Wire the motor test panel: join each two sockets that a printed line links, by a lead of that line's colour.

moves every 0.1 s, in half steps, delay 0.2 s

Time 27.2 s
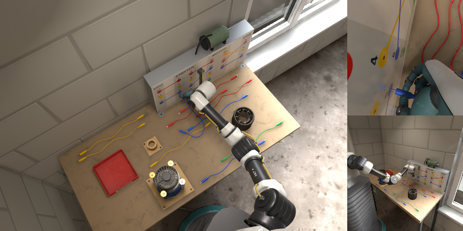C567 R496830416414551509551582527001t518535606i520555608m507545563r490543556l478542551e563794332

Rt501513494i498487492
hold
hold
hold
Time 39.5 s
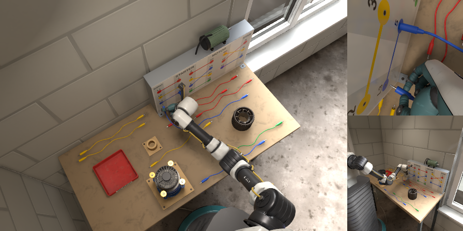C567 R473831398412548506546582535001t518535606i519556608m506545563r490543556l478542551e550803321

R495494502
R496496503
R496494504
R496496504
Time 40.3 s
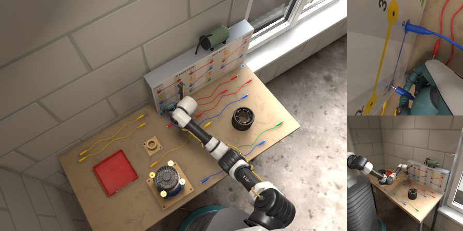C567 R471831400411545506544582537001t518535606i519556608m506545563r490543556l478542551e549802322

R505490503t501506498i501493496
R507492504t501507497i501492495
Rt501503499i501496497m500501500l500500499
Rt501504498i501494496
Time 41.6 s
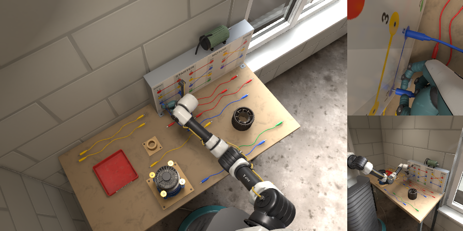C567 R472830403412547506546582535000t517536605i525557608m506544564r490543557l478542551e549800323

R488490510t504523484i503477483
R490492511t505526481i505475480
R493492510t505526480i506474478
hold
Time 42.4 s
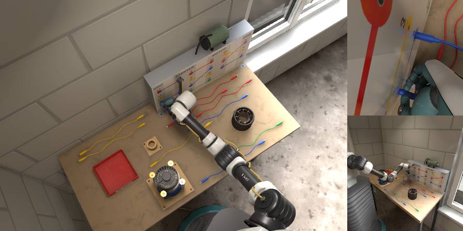C567 R470829405412546506545582535000t516537606i518558609m506545563r490543556l478541551e545797325

hold
Rt504520486i505478484
R502498492t501507496i501491496
R503498490t500499500i500501500
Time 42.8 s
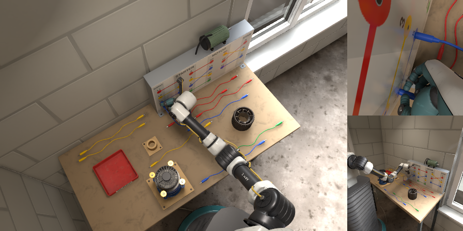C567 R470829405412546506545582535000t517537606i519558609m506545563r490543556l478541551e546798325

R503498490t499497500i500504500
R503498490t499494501i500506500
Rt500491500i499509499m500499505r500498503l500499502
Rt500494500i499505499m500498507r500497504l500498505
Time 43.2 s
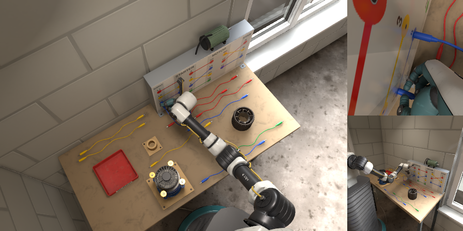C567 R471829404412546506545582535003t517534606i518560609m506545563r490543556l478541551e547798324

Rt501498500m500498507r500500505l500499504
Rm500500506r500499503
R504494496m500500504r500500502l500500502
R510492494m500500503r500500502
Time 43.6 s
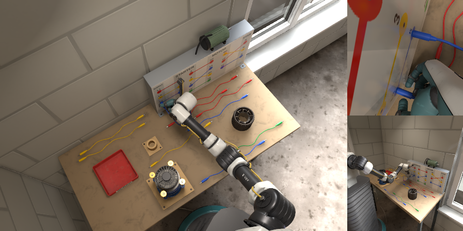C567 R471829404412546506545582535012t517528606i517566608m506543570r490541561l478540556e547799324

R520488488r500500502
R531484482r500500502l501500502
R542480474r500500502
R548472466501498498500r500500502
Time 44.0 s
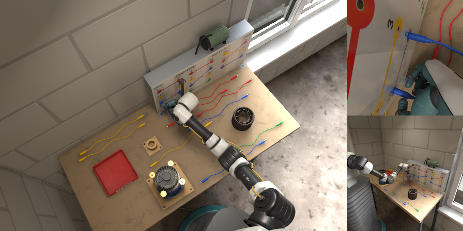C567 R474828403412546506545582535011t517528606i517566608m506543574r490541563l478540557e549800324

R551464456503498495500l500499501
R549456446506496492500
R547448438510500489500
R548442435516506486500
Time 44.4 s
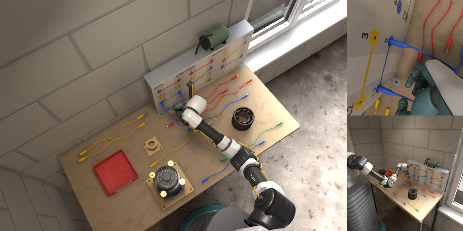C567 R484823396413548507547580537011t517528606i517566608m506543574r490541566l479539559e562803324

R546444440522514487500
R540452451526520488500
R532464463522522491500
R522474475517518493500
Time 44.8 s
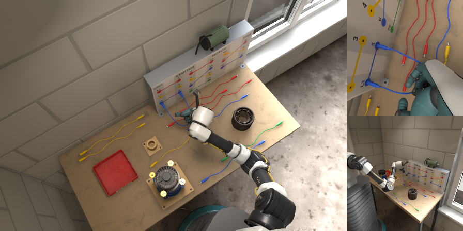C567 R494813385418554518556570543011t517528606i517566608m506543574r490541566l478539559e573806320

R511484488511510496500
R504492496
hold
hold
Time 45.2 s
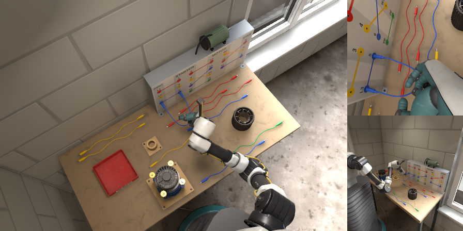C567 R498808381423555532563563544011t517528606i517566608m506543574r490541566l478539559e572811314

hold
hold
hold
R497498496
hold
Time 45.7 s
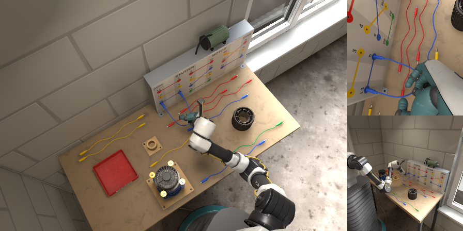C567 R498808381423555532563563544011t517528606i517566608m506543574r490541566l478539559e572811314

R497498496
hold
hold
hold
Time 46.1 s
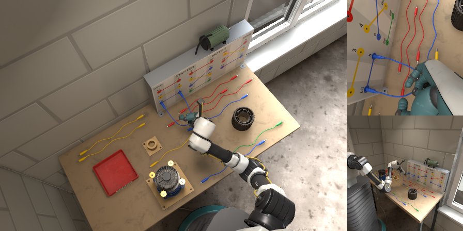C567 R498808381423555532563563544011t517528606i517566608m506543574r490541566l478539559e572811313

B501502495
B503508481
B506515463
B508521448
B509524443
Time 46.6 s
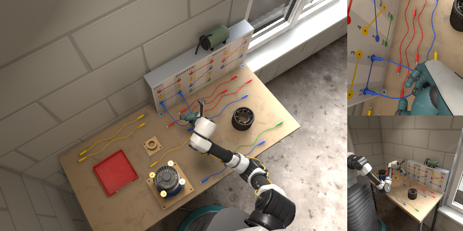C567 R501809382423555534564564543011t517528606i517566608m506543574r490541566l478539559e572811312

B508523446
B506517459
B504509477
hold
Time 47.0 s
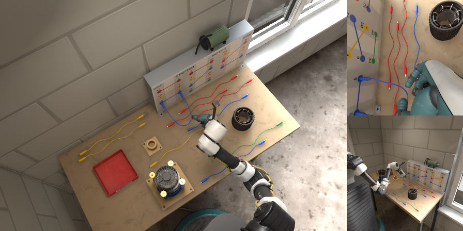C567 R515808380430555546570563532011t517528606i517566608m506543574r490541566l478539559e576811301

R504500504
hold
hold
hold
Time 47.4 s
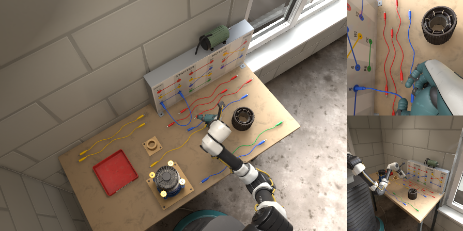C567 R520809381432555548572563529011t517528606i517566608m506543574r490541566l478539559e578810299

hold
hold
hold
hold
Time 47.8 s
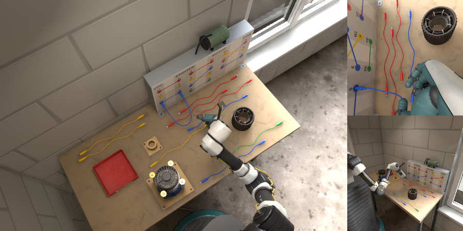C567 R520808380432555548572563529011t517528606i517566608m506543574r490541566l478539559e577811298

hold
R502500501503504495500
R505504503504510488500
R509514504504518479500
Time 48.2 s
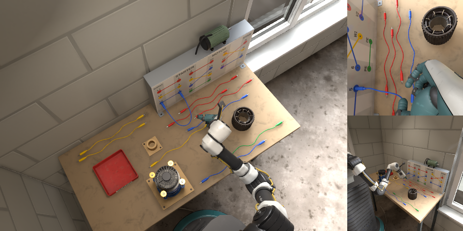C567 R520809381432555548572563529011t517528606i517566608m506543574r490541566l478539559e577811298

R513524509502526470500
R512542508497532462500
R508560506489536459500
R502578501480538459500
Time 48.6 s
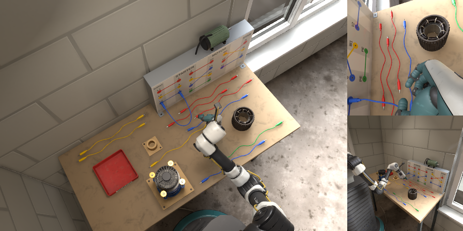C567 R523812383445562557582553522011t517528606i517566608m506543574r490541566l478539559e566814295

R496588498475540461500
R494586499478536464500
R494584499481532466500
R495574497489526468500
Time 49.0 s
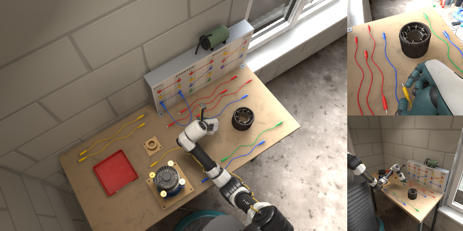C567 R525828384480579557596528494011t517528606i517566608m506543574r490541566l478539559e547812294

R494562495496520473500
R496544494498514481500
R497528496501508489500
R499512497503504495500
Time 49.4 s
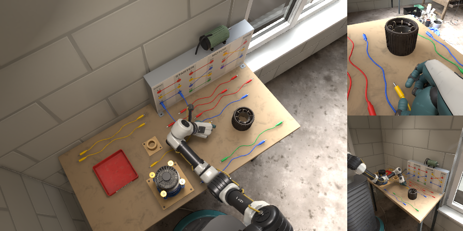C567 R525844384510585551596505474011t517528606i517566608m506543574r490541566l478539559e535806297

hold
hold
hold
hold
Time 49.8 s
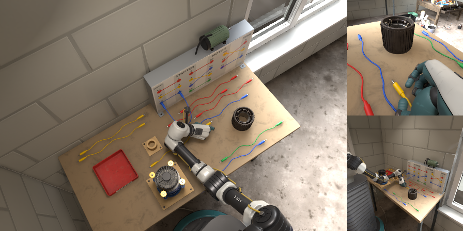C567 R525848383516584551595500470011t517528606i517566608m506543574r490541566l478539559e532804298

R501496498
R504496497
hold
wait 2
R504500502
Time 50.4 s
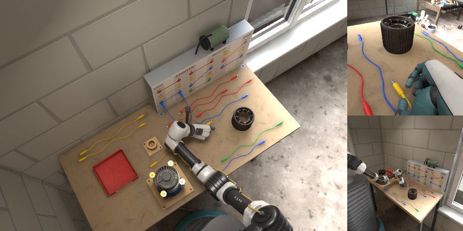C567 R525848383516584551595500470011t517528606i517566608m506543574r490541566l478539559e533804298

R509504504
R516512508
R520518510
R518522509
R513522506
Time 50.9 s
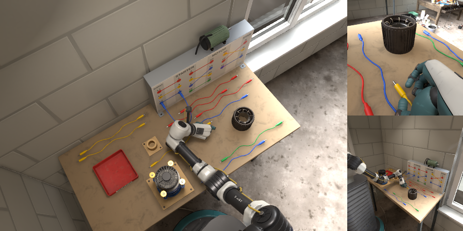C567 R527850385516584551595500470011t517528606i517566608m506543574r490541566l478539559e533804299

R508516502501500498500
R504510500
hold
Ri500499500
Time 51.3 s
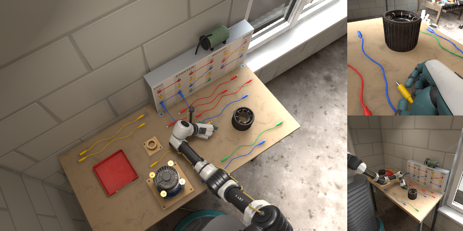C567 R530855387517584551595500470012t517528607i517566608m506543574r490541566l478539559e534804301

hold
Rr500499501
hold
Rt500505500i501495500
hold
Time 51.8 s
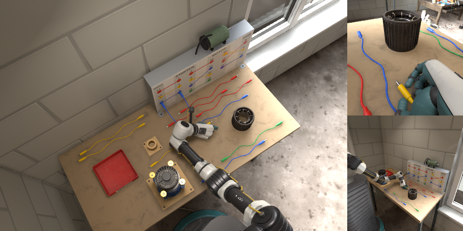C567 R530855387517584552595500470011t518528606i517566608m506543574r490540566l478539560e534803301

Ri501495500
Ri500495500
Ri500495500
Rt499499500i500495500
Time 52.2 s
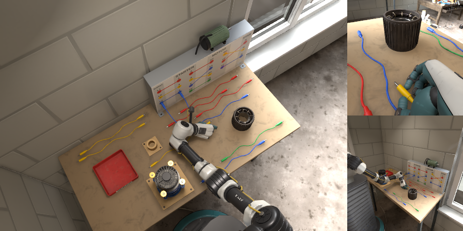C567 R530855387517584552595500470006t518531607i518561608m506543574r490540567l478539559e534803301

Rt499502499i500497499r500501499
Rt500508497i501493496m500500498r500500497l501501498
Rt501513495i502490494m500500497
Rt501512495i502489494m500500497r500500497l501501497
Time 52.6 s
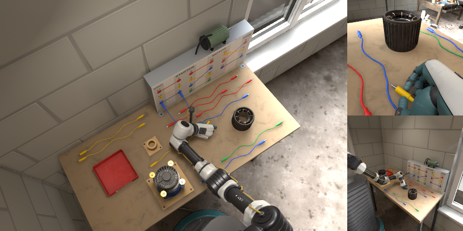C567 R530855387517584552595500470003t518532606i518557608m506543574r490540566l478539559e534803301

R499494497t501511495m500500497r500500497
R499484497501500503500t501511495m500500497r500500497l500500498
R497464496502496505500t501509496i502490495m500500497r500500497l500500498
R491438496504490513500t500506498i501493497m500500497r500500497l500500498
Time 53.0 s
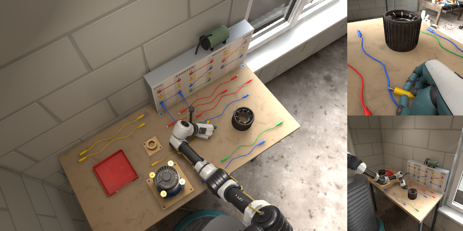C567 R530855387517584551595500470000t518535606i519556608m506543570r490540562l479540556e534803301

R485420495507482521500t500504498i501494497m500500497l500501498
R478408495512474530500m500500497r500501497l500501498
R473402495513468536500t501505498l500501498
R469398495513466540500m500501498l500501498
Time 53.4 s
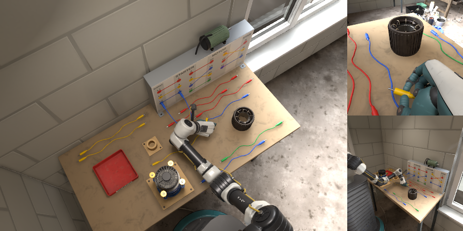C567 R527842387502583555597512479000t517535606i519556608m506543566r490540559l479541553e539808297

R466396496514464543500r499501499
R466394496514462543500m500501499
R464392495515460541500
R462388496517458538500t501506497i501493496r500502499
